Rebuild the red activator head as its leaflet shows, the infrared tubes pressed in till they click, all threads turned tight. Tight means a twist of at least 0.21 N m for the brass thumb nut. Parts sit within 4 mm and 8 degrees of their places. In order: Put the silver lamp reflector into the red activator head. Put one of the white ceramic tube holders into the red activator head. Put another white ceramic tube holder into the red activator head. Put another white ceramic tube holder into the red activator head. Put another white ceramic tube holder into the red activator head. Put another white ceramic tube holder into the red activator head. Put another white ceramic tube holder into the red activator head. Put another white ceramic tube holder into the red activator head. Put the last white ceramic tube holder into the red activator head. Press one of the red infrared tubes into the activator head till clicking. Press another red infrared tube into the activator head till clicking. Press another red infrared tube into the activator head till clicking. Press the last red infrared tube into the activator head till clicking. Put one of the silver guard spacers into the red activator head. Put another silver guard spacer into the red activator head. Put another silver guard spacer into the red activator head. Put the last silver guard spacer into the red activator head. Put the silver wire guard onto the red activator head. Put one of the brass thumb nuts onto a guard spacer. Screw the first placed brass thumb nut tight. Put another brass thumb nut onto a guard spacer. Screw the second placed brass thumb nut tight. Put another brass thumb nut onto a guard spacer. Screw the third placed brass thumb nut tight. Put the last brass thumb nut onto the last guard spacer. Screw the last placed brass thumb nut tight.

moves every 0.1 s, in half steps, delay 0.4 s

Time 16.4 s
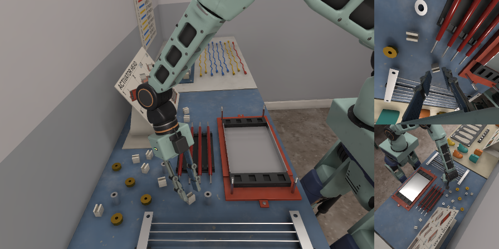C535 R494630359522594473577500564035e536500359

R500500500500500500479
hold
hold
hold
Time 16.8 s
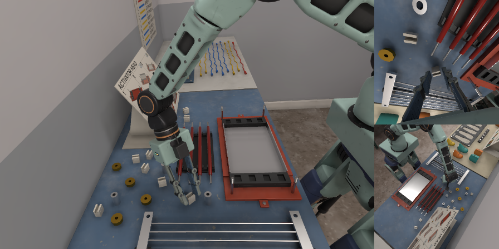C535 R494634359522594473577500564035e534503359

hold
hold
hold
hold
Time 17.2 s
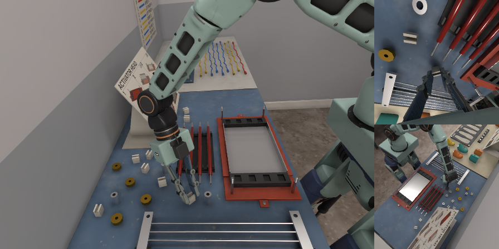C535 R494634359522594473577500564024e534503359

R500484500
R500464500
R504440501502498501500
R512424503500494500500e535452488
R531418504500488500500
R553424508501482498500
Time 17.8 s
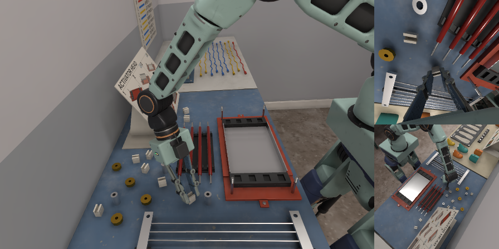C535 R494631359522594473577500564023e536501359

R575446512501474498500
R592472517499468497500
R599490517499464497500
R599498515501464498500
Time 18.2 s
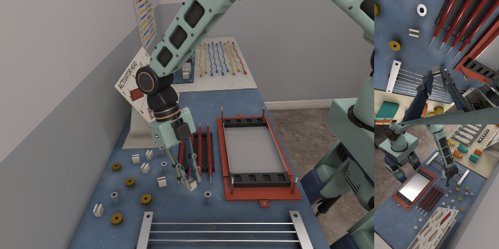C535 R498615360522594475573501569023e546488357

R601500516501464498500
R601500516501464498500
R601500516501464498500
R601500516501464498500
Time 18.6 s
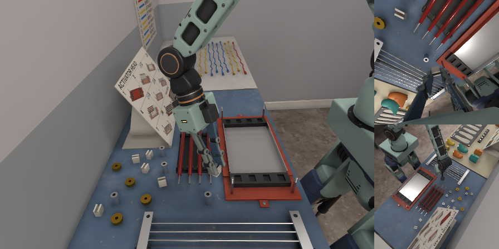C535 R518610363528594481554501584023e556478358

R599506517501464498500
R595518516501466498500
R577538513501472498500
R554556510501480498500
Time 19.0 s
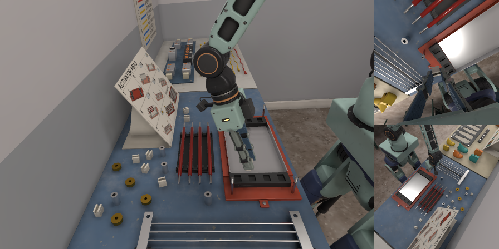C535 R537610366531594489533500594023e564472359

R528554507501490498500
R508538501
R503518499
R500506500
